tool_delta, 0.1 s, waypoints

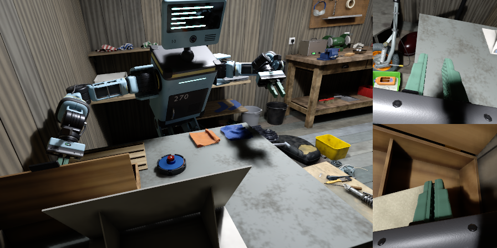R -450 431 584, -4 62 -78, -76 -52 -38, 3. L 364 294 880, 10 47 -88, -99 -1 -12, 22. Base. Camera 558, -3 42 91, 100 7 0

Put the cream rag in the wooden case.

R495512519496494501497 L500500500 B500500500
